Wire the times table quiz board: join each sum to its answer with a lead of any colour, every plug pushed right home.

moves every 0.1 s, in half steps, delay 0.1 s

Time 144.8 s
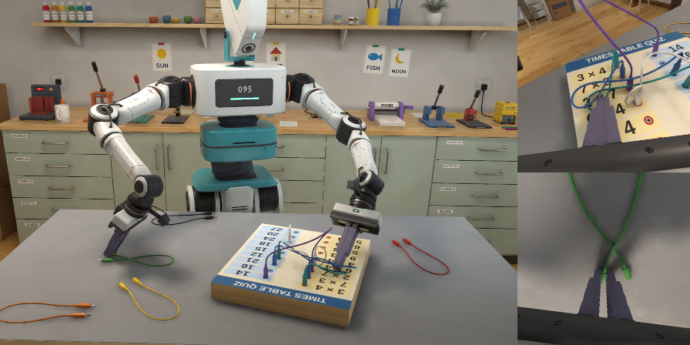C517 R393658564448584517470500405011e384568603 L553645521459562433415500553000e578582638

R518472490497500493500
R541450484495500483500
R565440479493500473500
R588448471489500465500
R602462465487502460500
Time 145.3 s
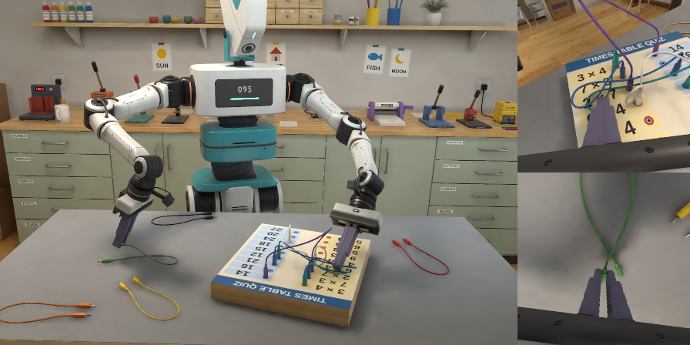C517 R404647559462592512470500405011e381563604 L553645521459562433415500553000e578581638

R610472462486502458500
R612474461486500458500
R614476462486500458500
R614476462486500458500e510500493
R613478460486500458500e512502493
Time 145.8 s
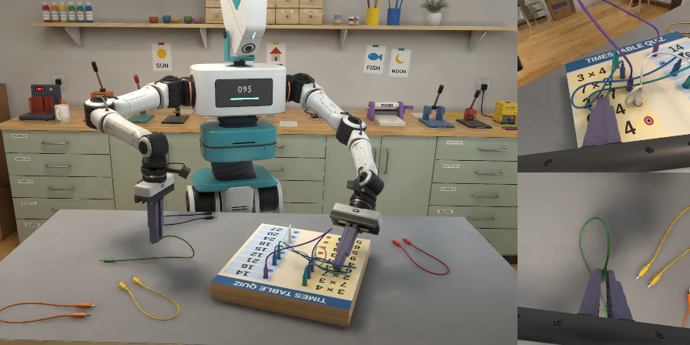C517 R438639548504600498469499405011e383562603 L553645521459562433415500553000e578581638

R613476460486502458500
R614476462486502458500
R612476461486500458500
R612476461486500458500
R612478461486500458500
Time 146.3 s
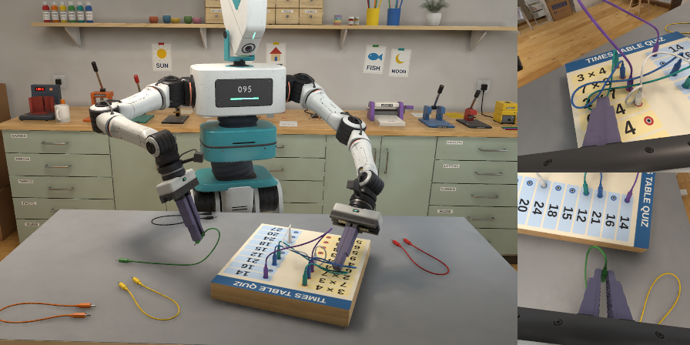C517 R469632536542589485468500405011e389566600 L552645521459562433415500553000e578581638

R614478462486500458500
R612478461486502458500
R610486462486502458500
R604498464484500459500
R588522471488500466500
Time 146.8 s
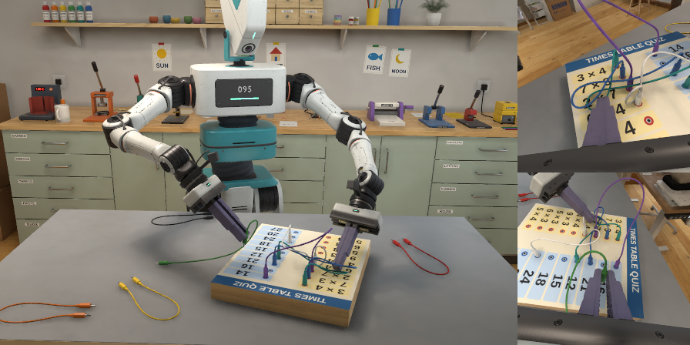C517 R497627527570567476467501405011e397575598 L552645521459562433415500553000e578581638

R566542476492502475500
R541544484494502487500
R521536493498500494500
R508520499
hold
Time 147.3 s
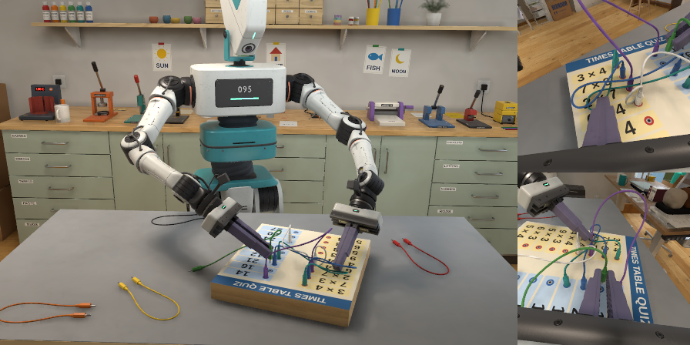C517 R510636522580553472467501406011e411588599 L553645521459562433415500553000e578581638

hold
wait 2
R499506498
R499510498
R500516500
R500518500
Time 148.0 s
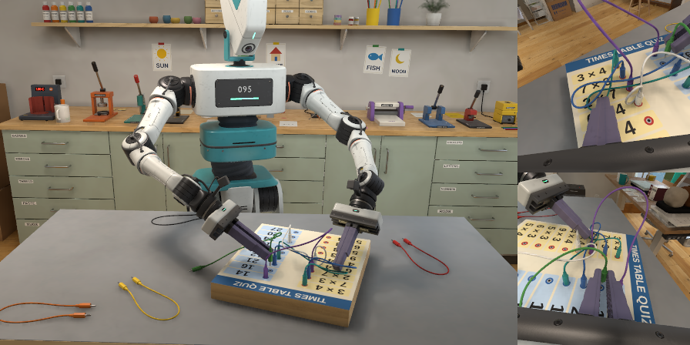C517 R510637522580553472467500406011e411588599 L552645521459562433415500553000e578581638

R500520500
R500520500
R500518500
R500514500
R498514501
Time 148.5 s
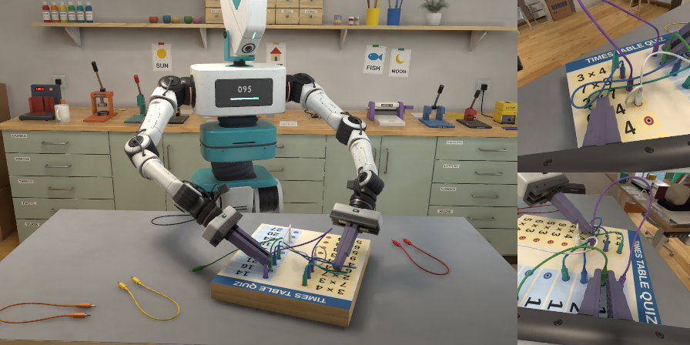C517 R510642522580553472467500405011e413591600 L552645521459562433415500553000e578581638

hold
hold
hold
R498518501
R498528501
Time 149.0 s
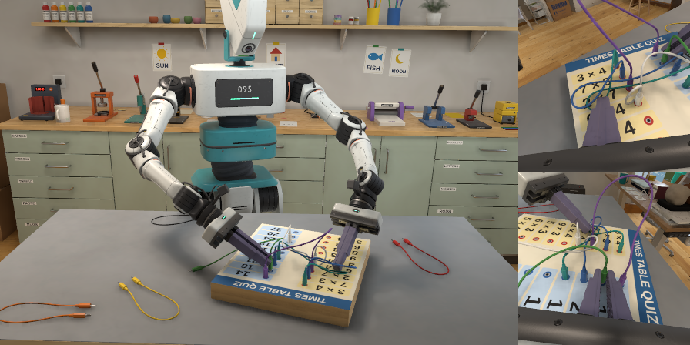C517 R510642522581552472467500406011e413591601 L552645521459562433415500553000e578581638

R496536500
R494544501
R492544501
hold
hold
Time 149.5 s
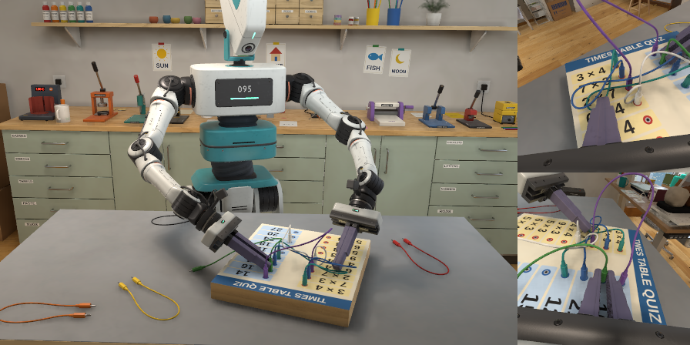C517 R510644522582550472467500405011e415594602 L552645522459562433415500553000e578582638

R494526502
R496516502
R498506501
R498498501
R500496500
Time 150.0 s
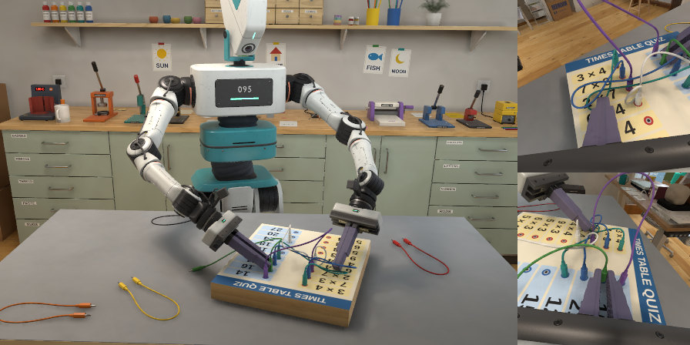C517 R510644522581552472467500406011e414592601 L552645521459562433415500553000e578582638

hold
hold
R500496500500500500510
hold
hold
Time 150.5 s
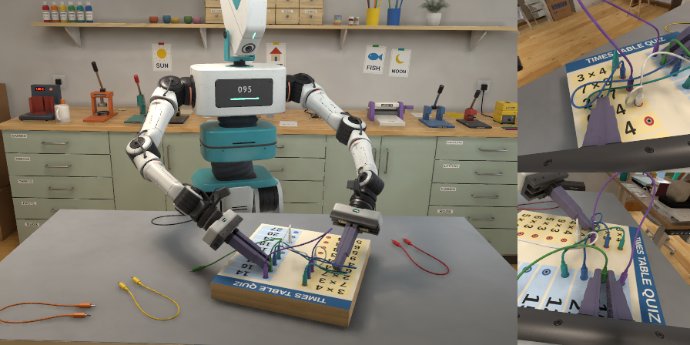C517 R510644522580554473467500406011e414591601 L552645521459562433415500553000e578581638

hold
hold
hold
hold
hold
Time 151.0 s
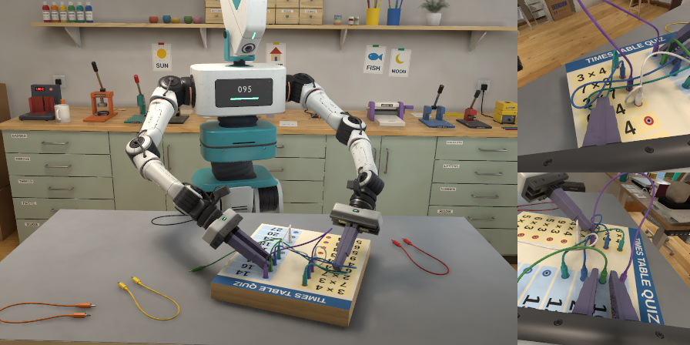C517 R510643522580553472467500406021e414591601 L552645521459562433415500553000e578581638

hold
hold
hold
R500504500
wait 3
R492492501
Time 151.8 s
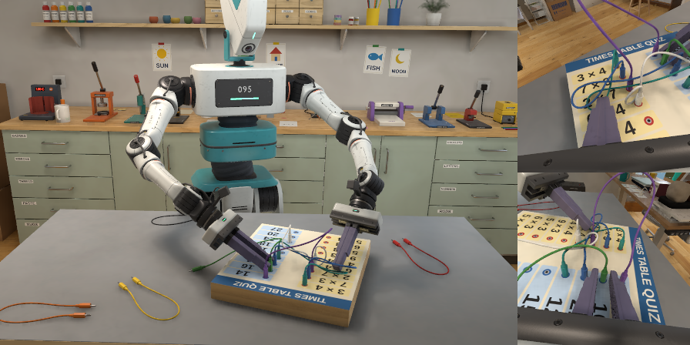C517 R510644522580553472467500406021e414592601 L552645521459562433415500553000e578581638

R483482505
R470468511498500501500
R460454513497500503507
R458440514497498514500
R463436516494494527500
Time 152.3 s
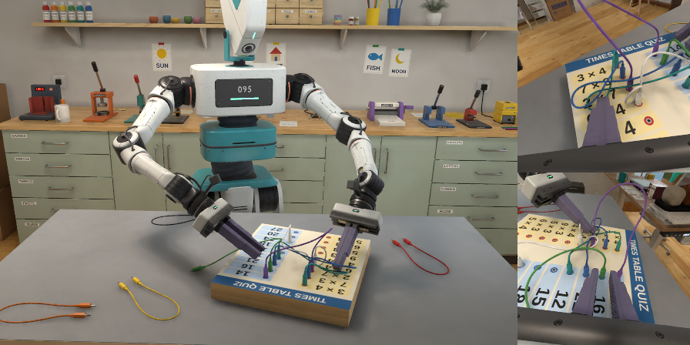C517 R501633525577557471467497406021e401585601 L552645521459562433415500553000e578581638

R470438515490490541500
R471448514488488553500
R466468512488486559500e525412472
R462490514489484561500e534432479
R457514516492484562500e544450481
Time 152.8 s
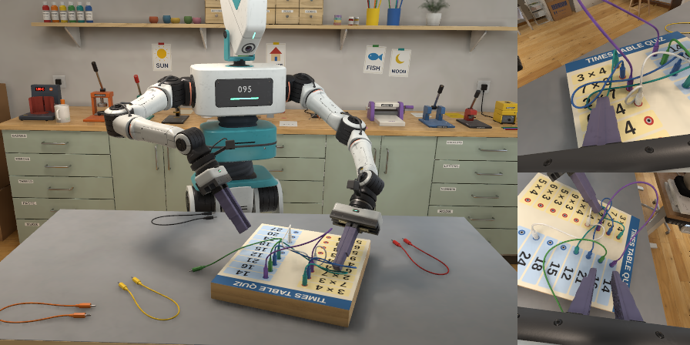C517 R492622529545584471486475404028e402563594 L553645521459562433415500553000e578581638

R454534520496484561500
R452540521497482560500
R452540521500480561500
R452542521502480560500
R452542521504480559500
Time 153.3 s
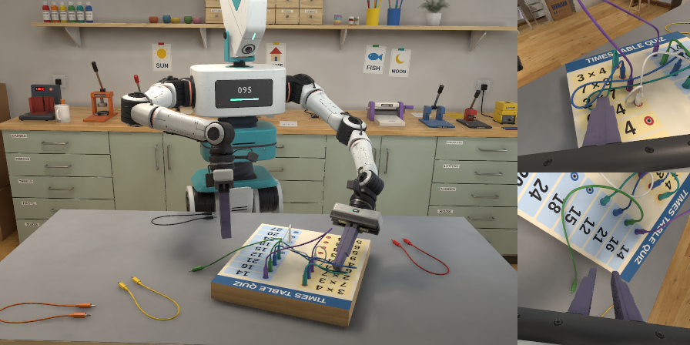C517 R480631535502596473516473405028e413557591 L552645521459562433415500553000e579582638

R450542521506480560500
R450544521508482560500
R449546522509486551500
R449544522508488538500
R460536517505492522500
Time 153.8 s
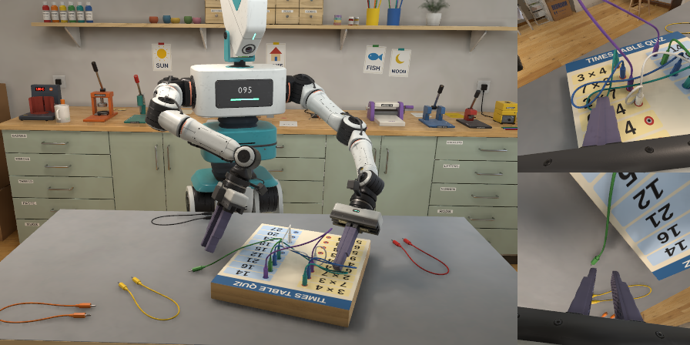C517 R466643541457587476541495409028e432560591 L553645521459562433415500553000e579582638

R474524511502498510500
R487512506502500504500
hold
hold
hold
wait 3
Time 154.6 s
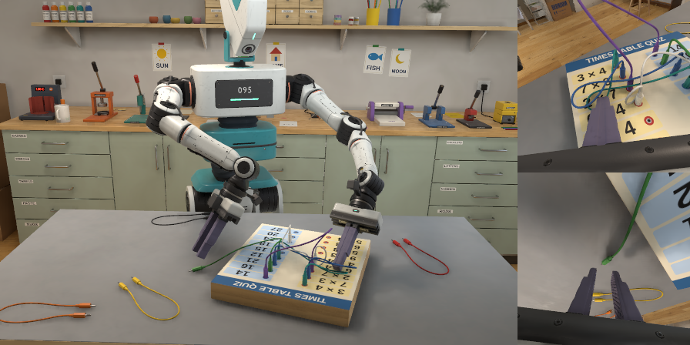C517 R461647543451584477543500410028e432563591 L552645521459562433415500553000e578582638

hold
R501508497502514488500
R500518496505530476500
R500524496507538471500
R503528497509540470500
R500534496507534475500
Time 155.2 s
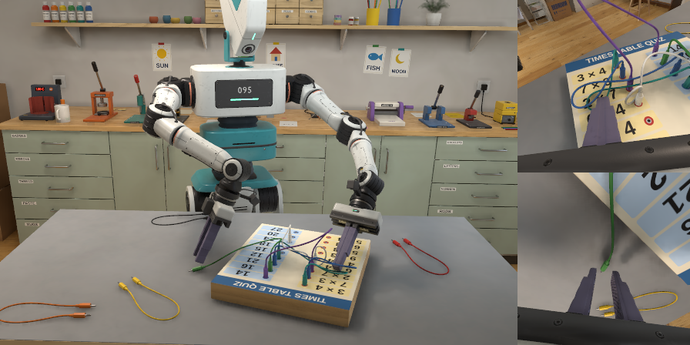C517 R461651542463592490522498402028e430565591 L552645521459562433415500553000e578582638

R500538496506522484500
R502534499503510492500
R503526501499502498473
R500514500
R500506500500500500500
